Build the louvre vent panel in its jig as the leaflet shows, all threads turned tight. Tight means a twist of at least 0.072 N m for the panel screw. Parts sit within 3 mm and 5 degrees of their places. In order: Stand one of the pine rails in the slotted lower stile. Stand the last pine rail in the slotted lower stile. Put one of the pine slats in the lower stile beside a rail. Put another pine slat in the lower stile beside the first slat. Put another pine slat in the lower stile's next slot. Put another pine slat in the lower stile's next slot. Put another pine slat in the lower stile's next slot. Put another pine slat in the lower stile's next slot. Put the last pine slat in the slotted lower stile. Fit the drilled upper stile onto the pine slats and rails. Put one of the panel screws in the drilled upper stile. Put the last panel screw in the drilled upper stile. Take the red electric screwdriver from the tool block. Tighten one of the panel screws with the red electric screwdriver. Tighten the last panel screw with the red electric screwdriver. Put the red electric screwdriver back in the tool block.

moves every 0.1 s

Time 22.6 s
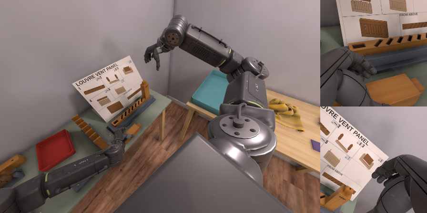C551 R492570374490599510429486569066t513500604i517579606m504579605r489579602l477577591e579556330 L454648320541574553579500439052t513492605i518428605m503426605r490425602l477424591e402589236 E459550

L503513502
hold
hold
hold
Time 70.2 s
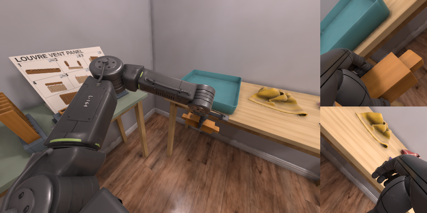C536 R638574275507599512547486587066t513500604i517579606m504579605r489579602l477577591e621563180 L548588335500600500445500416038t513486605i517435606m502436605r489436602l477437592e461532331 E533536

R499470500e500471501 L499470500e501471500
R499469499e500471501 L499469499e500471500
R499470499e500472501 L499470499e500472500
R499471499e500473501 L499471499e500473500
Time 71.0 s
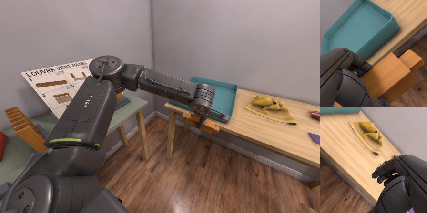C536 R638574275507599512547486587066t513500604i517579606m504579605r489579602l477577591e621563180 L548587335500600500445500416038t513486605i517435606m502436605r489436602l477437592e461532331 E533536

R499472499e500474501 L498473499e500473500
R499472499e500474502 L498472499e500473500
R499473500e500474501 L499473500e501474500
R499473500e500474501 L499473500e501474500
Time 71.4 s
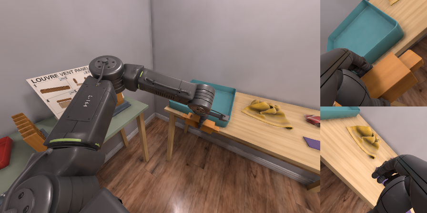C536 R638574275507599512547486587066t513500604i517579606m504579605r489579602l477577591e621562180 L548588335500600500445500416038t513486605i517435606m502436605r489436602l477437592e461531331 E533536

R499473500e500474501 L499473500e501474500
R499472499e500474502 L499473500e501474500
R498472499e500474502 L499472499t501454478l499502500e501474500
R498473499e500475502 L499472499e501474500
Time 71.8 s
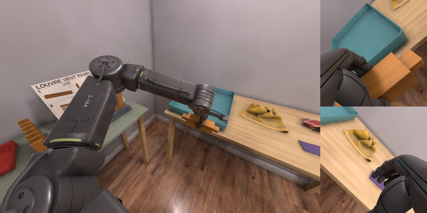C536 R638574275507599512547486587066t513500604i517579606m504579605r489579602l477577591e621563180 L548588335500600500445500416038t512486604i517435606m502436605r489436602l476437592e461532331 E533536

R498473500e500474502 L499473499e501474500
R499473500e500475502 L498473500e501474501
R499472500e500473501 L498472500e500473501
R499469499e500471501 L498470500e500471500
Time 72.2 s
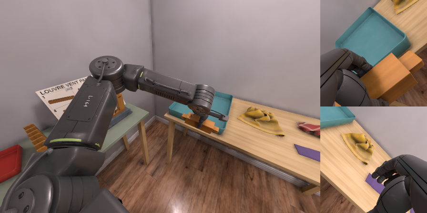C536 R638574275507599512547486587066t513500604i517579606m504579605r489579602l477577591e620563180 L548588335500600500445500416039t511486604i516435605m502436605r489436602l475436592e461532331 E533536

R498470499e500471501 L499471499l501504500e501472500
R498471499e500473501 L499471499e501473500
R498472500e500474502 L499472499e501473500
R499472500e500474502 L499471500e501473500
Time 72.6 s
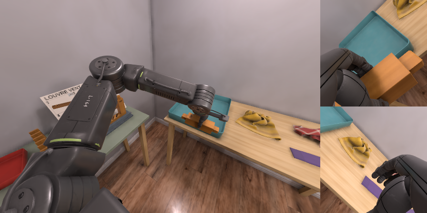C536 R637574275507599512547486587066t513500604i517579606m504579605r489579602l477577591e620563180 L548588335500600500445500416039t511486604i516435605m502436605r489436602l476437592e461532331 E533536

R499471500e500473502 L499471500e501473500
R499472499e500473501 L498472500e501473500
R498472499e500473501 L498472499e501473500
R498472499e500473501 L498472499e500473500
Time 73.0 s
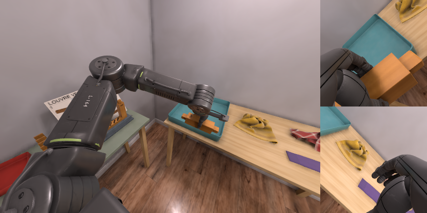C536 R638574275507599512547486587066t513500604i517579606m504579605r489579602l477577591e620563179 L548588335500600500445500416039t511486604i516435605m502436605r489436602l476437592e461532331 E533536

R498472500e500474502 L499472499e501474500
R499474500e500475502 L499474500t504454479e501475501
R499477500e500474500 L499477500e502475501
R499480499e500476499 L498480500e501478501
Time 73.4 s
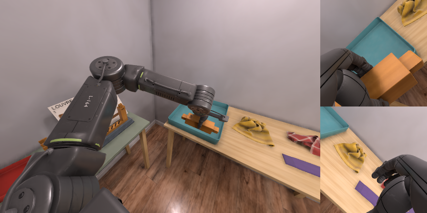C536 R638575275507599512547486587066t513500604i517579606m504579605r489579602l477577591e620563179 L548589335500600500445500416039t511486604i516435605m502436605r489436602l476437592e461532331 E533536

R498484499e500481500 L498485499e501483501
R498489499e500489501 L498489499e501489500
hold
hold
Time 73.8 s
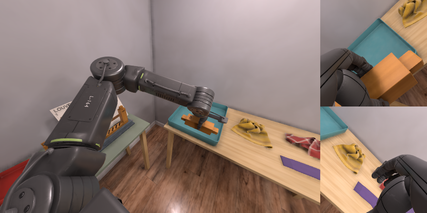C536 R638576275507599512547486587066t513500604i517579606m504579605r489579602l477577591e620562179 L548590335500600500445500416039t512486604i516435605m502436605r489436602l476437592e461532331 E533536

hold
hold
B500500501
B501501505
B501501512
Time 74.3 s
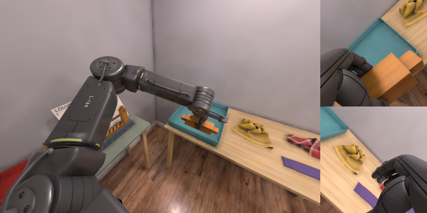C536 R637576275507599512547486587066t513500604i517579606m504579605r489579602l477577591e620562178 L548589335500600500445500416039t512486604i516435605m502436605r489436602l476437592e461531331 E533536

B502502520
B503503529
B503505536
B504505543
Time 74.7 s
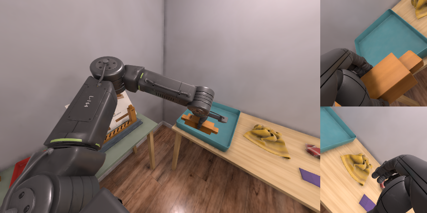C536 R637576275507599512547486587066t513500604i517579606m504579605r489579602l477577591e619562177 L548589335500600500445500416039t512486604i516435605m502436605r489436602l476437592e462531331 E533536

B504506549
B505506556
B505507562
B506508567
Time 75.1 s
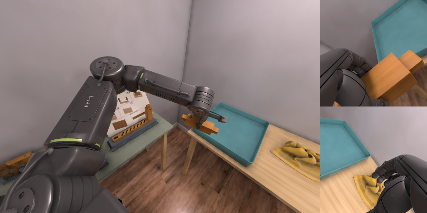C536 R637576275507599512547486587066t513500604i517579606m504579605r489579602l477577591e619562175 L548589335500600500445500416039t512486604i516435605m502436605r489436602l476437592e464531331 E533536

B506509571
B507509576
B507509579
B507510581
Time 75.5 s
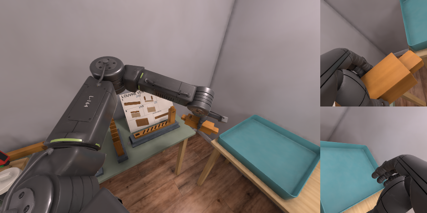C536 R637575275507599512547486587066t513500604i517579606m504579605r489579602l477577591e619562174 L548589335500600500445500416039t512486604i516435605m502436605r489436602l476437592e464531331 E533536

B507510583
B507510584
B507510585
Lt505454478 B507510584
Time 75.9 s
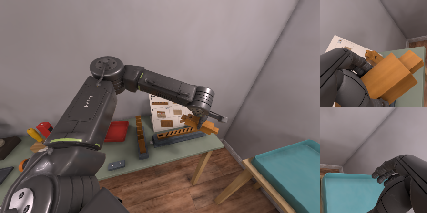C536 R637575275507599512547486587066t513500604i517579606m504579605r489579602l477577591e619562174 L548589335500600500445500416039t512486604i516435605m502436605r489436602l476437592e465531331 E533536

B507510583
B507509580
B506509578
B506509575
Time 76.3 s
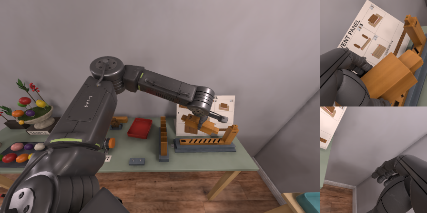C536 R637576275507599512547486587066t513500604i517579606m504579605r489579602l477577591e619562174 L548589335500600500445500416038t513486604i516435605m502436605r489436602l476438592e464531331 E533536

B506509570
B506508565
B505507560
B505506555
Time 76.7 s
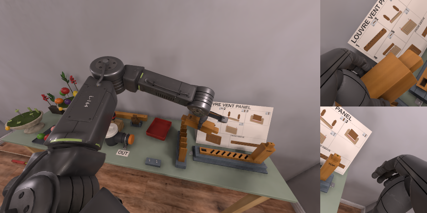C536 R637575275507599512547486587066t513500604i517579606m504579605r489579602l477577591e620562175 L548589335500600500445500416038t513486604i516435605m502436605r489436602l476438592e463531331 E533536

B504505548
B504504541
B503504534
B502503526
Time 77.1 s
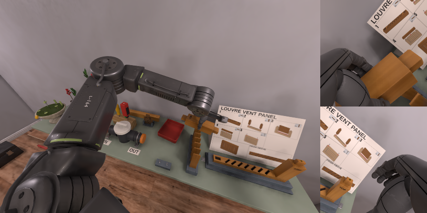C536 R637575275507599512547486587066t513500604i517579606m504579605r489579602l477577591e620562177 L548589335500600500445500416038t513486604i516435605m502436605r489436602l476438592e462531331 E533536

B502502518
B501501511
hold
Lt502454478
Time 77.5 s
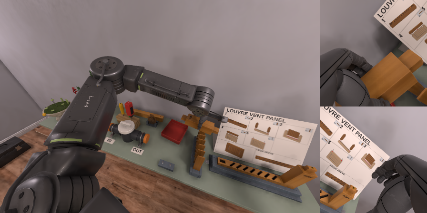C536 R637575275507599512547486587066t513500604i517579606m504579605r489579602l477577591e620562179 L548589335500600500445500416038t513486604i516435605m502436605r489436602l476438592e461531331 E533536

hold
hold
hold
hold
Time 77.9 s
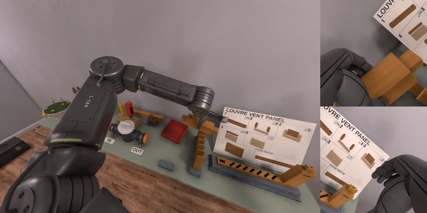C536 R638575275507599512547486587066t513500604i517579606m504579605r489579602l477577591e620562179 L548589335500600500445500416038t512486604i516435605m502436605r489436602l476437592e461531331 E533536

E486505
E459516
E425528
E395539
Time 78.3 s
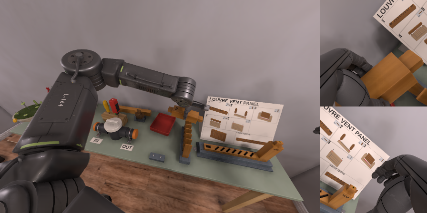C540 R626574301504599513529486595066t513500604i517579606m504579605r489579602l477577591e627560203 L526588343500600500462500407038t512486604i516435605m502436605r489436602l476437592e442530322 E522540

E379545
E381545
E400537
E434524
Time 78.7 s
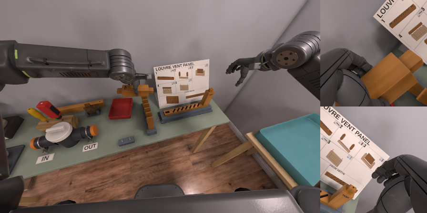C551 R577570352498599514482486597066t513500604i517579606m504579605r489579602l477577591e624556266 L470583343500600500509500400038t512486604i516435605m502436605r489436602l476437592e404526286 E494550

hold
hold
hold
hold
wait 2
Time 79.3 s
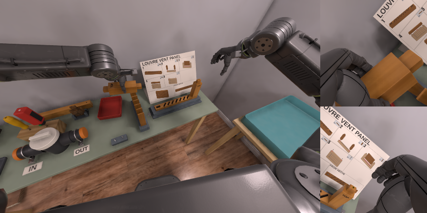C552 R567569358497599513475486596066t513500604i517579606m504579605r489579602l477577591e620556276 L461583341500600500517500401038t512486604i516435605m502436605r489436602l476437592e400525279 E490552

L503498503502505503500
L506497508504511507500
L509496513506516510500
L510496515507518512500
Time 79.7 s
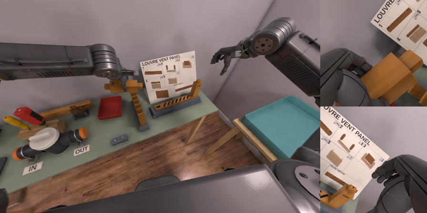C552 R567569358497599513475486596066t513500604i517579606m504579605r489579602l477577591e620556276 L462582343494600504508504400038t512486604i516435605m502436605r489436602l476437592e402525280 E490552

L511496516508519513500l502503499
L512497516508520513500
L512498516508520514500
L513500516508520514500e514498509
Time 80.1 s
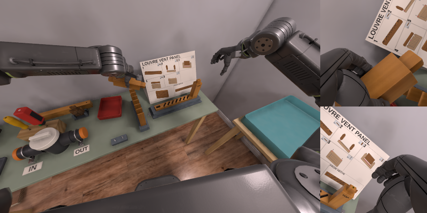C552 R567569358497599513475486596066t513500604i517579606m504579605r489579602l477577591e620556276 L466582349482597514486512402038t512486604i516435605m502436605r489436602l477437591e405524282 E490552

L513503515509520514500e514499509
L515506514509520514500e513500509
L516509513510519514500
L516512512510519514500l500504500
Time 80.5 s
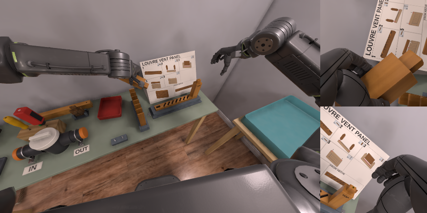C552 R567569358497599513475486596066t513500604i517579606m504579605r489579602l477577591e620556276 L470583355472592528463517409038t512486604i516435605m502436605r489436602l477437591e410524285 E490552

L517515511511519514500
L517517510511518514500
L518518509511518515500
L518518508512517515500
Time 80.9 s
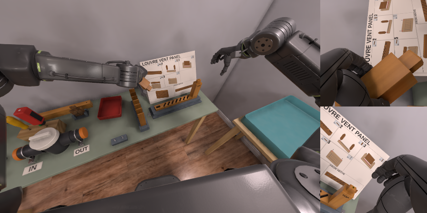C552 R567569358497599513475486596066t513500604i517579606m504579605r489579602l477577591e620556276 L475588359465582545443519420038t512487604i516435605m502436605r489436602l476438591e414527289 E490552

L519519507512516515500
L519518506513516516500e520513513
L519519504513515516500e520512512
L519518503514514516500e520515512
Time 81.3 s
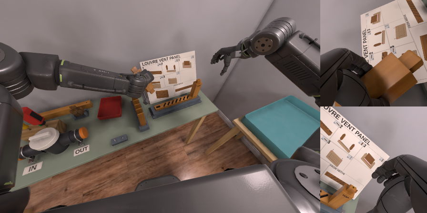C552 R567569358497599513475486596066t513500604i517579606m504579605r489579602l477577591e620556276 L481594362461569561427518434038t512487604i516435605m502436605r489436602l476438591e420531293 E490552

L519519501514513516500e516525512
L519521500515513517500e510536511
L519525498515512517500e508545510
L518529496516511518500e506554508
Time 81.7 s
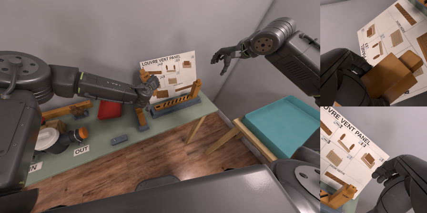C552 R567569358497599513475486596066t513500604i517579606m504579605r489579602l477577591e620556276 L487600363460551576416512448038t512487604i516435605m502436605r489436602l476438591e424540296 E490552

L517534494516509518500e510556506
L517538491516508518500e512560503
L516542490516507518500e513563499
L516542489515506518500t501454479i501528491l499503500e514563495
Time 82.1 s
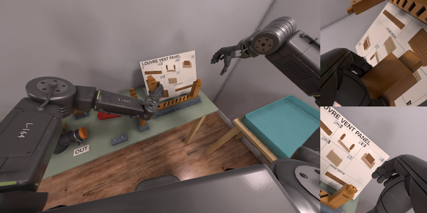C552 R567569358497599513475486596066t513500604i517579606m504579605r489579602l477577591e620556276 L493610362460528587410503457038t512487604i516435605m502436605r489436602l476438591e427558298 E490552

L514538489514505516500e512556492
L511531491511504513500e511546491
L507520493508503509500t502454478i499526492l500504500e507530493
hold
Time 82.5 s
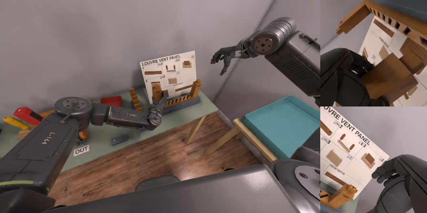C552 R567569358497599513475486596066t513500604i517579606m504579605r489579602l477577591e620556276 L497621360461510592408494461039t512487604i519436606m503436605r489436602l476437592e430574295 E490552

hold
hold
hold
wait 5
L500503498500500498500t504453478l501505500
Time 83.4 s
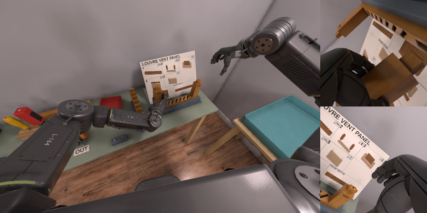C552 R567569358497599513475486596066t513500604i517579606m504579605r489579602l477577591e620556276 L498622359462508592408493462039t511487604i520436606m503436605r489436602l476437592e431576295 E490552

L500507497499500496500e498512495
L500510497e498517493
L499512498e498518492
L499514498e500518492
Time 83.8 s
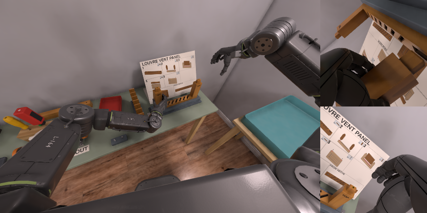C552 R567569358497599513475486596066t513500604i517579606m504579605r489579602l477577591e620556276 L498625359462510592408496462039t512487604i520436606m503436605r489436602l477437592e430580293 E490552

L500515498e502519492
L500516498e503519492
L499517498e503518492
L499512498
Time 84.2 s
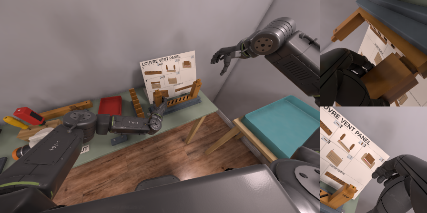C552 R567569358497599513475486596066t513500604i517579606m504579605r489579602l477577591e620556276 L498630359462510592408496462039t512487604i520436606m503436605r489436602l477437592e430586291 E490552

hold
hold
hold
Lt505453478i497526491l501504500
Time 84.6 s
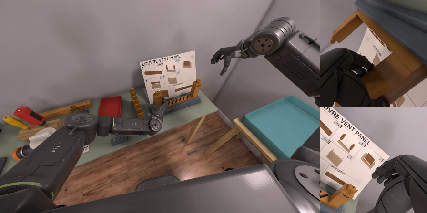C552 R567569358497599513475486596066t513500604i517579606m504579605r489579602l477577591e620556276 L498632359462510592407496462039t512487604i520436606m503436605r489436602l477437592e431587290 E490552

hold
hold
L499500499
Rt500498500i501503500m500502500r500494500l500502499
Rt500494500i502507500m501506500r500475493l501486502
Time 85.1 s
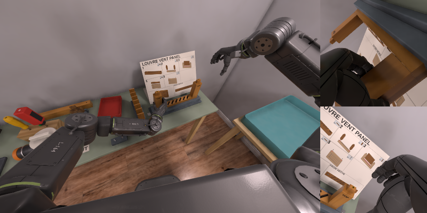C552 R567569358497599513475486596069t513499605i518581606m504579606r489576602l477576591e620556276 L498632359462510592408496462039t512487604i518436605m502436605r489436602l476437592e431587290 E490552

Rt500491499i502508499m501509500r501459474l505463492
Rt500492499i502507499m502509500r502462461l505457470
Rr502480462l503472457
Rr500495477l500493468
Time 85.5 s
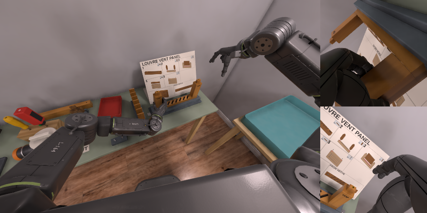C552 R567569358497599513475486596081t513490603i520589604m505589606r491534561l482531559e620556276 L498632359462510592408496462039t512487604i518436605m502436605r489436602l476437592e431587290 E490552

Rr500500491l500502485
Rr500500497l500501497
Rl501500498
Rl500500499
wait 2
Rl500500499
Rt500505501i500492501m500495500 Lt502474493i499514497m501507498r500503500l501502500
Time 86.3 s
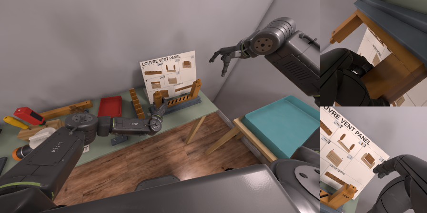C552 R567569358497599513475486596081t513490603i520589604m506589606r491534556l482533550e620556276 L498632359462510592408496462039t512487604i518436605m502436605r489436602l476437592e431587290 E490552

Rt500511501i500486501m500489500 Lt499500500i500501500m500501500r500501500l500500501
Rt500512501i500486501m500489500 Lt500501500i500499500m500499500r500499500l500499500
Rt500513500i500488500m500489500 Lt500501500i500498500m500498500r500498500l500498500
Rt500512500i500488500m500489500 L499499499t501501500i500498500m500498500r500497500l500497499
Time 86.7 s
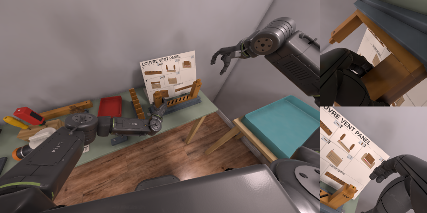C552 R567569358497599513475486596057t513504605i520572606m506576606r491534556l482532550e620556276 L498632359462510592408496462044t512490604i518433605m502434605r489435602l477436592e431587290 E490552

Rt500512500i500489500m500488500 Lt501501500i500498500m500497500r500497500l500497500
Rt500513500i500488500m500488500 Lt501508499i500492500m500492500r500492500l500493500
Rt500511500i500488500m500488500 Lt500510499i500487500m500487500r500487500l500488499
Rt500510500m500487500 Lt500510500i500487500m501487500r501487500l500488498
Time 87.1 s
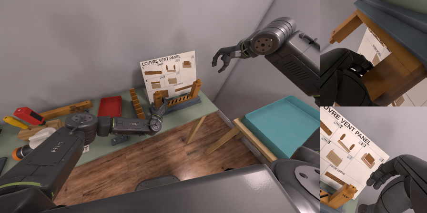C552 R567569358497599513475486596028t513518605i520557606m506561606r491534556l482532550e620556276 L498632359462510592408496462062t512498604i518423606m502424605r489424602l476425591e431587290 E490552

Rt500510500i500494500m500492500 Lt500505501i500493500m501493500r501493500
Rt500503500i500496500m500494500 Li500500499m501499500r501499500
Rt500504500m500496500 Lt500499500i500503500m500502500r500501500
Rt500503499i500497499m500496499r500500499
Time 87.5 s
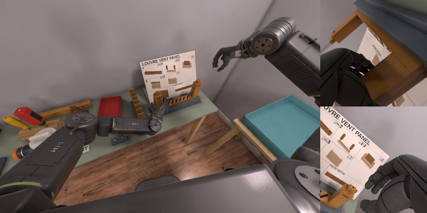C552 R567569358497599513475486596016t513524605i520552606m506553606r491534556l482532550e620556276 L498632359462510592408496462067t512500605i518421605m503421605r490421602l476420590e431587290 E490552

Rt501513496i499494498m499493497r500500498l501501498
Rt500501500i500501500m500500499r501500500l501500500
Ri500502501r500500501
Rt499495502r500500501l500500501 L499498499
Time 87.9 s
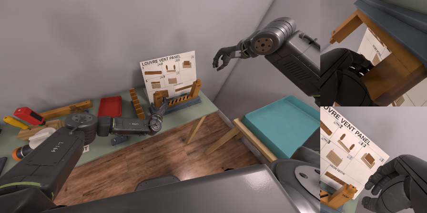C552 R567569358497599513475486596011t513528604i520552605m505551604r492534556l482533550e620556276 L498632359462510592408496462066t512500604i518422606m503421605r490421602l476420590e431587290 E490552

Ri500501500m500501501
hold
hold
L501498494
L505498484
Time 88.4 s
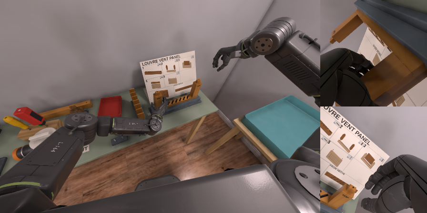C552 R567569358497599513475486596013t513526605i520552605m505552605r492534556l482533550e620556276 L498631359462510592407496462066t512500604i518422606m503421605r490421602l476420590e431587290 E490552

L510497473e498514491
L514496465e497524484
R495499497 L514487464e494527481
R488499494 L511472470e491523482
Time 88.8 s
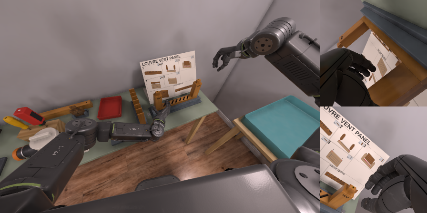C552 R567569358497599513475486596013t513526605i520552605m505552605r492534556l482533550e620556276 L502630350462511592407496462066t512500604i518422606m503421605r490421602l477420590e430593286 E490552

R478499491499499500500 L505455480500500499500e488515486
R469499489e491501516 L498441491499499497500
R462499487498498499500e490498518 L487436500497497494500
R455499484e488494521 L477439507494494489500
